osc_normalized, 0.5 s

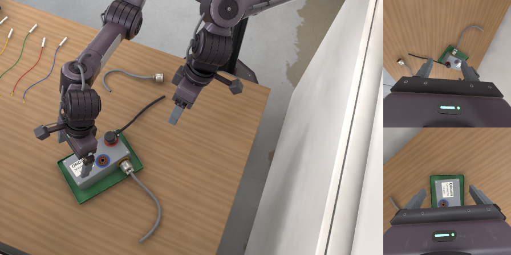R 757 -249 143, 28 -21 -94, -59 -81 0, 110. L 603 -9 266, 24 -23 -94, 95 -12 27, 70. Camera 1028 103 1053, -44 -8 -90, -28 96 5

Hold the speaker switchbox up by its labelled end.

done
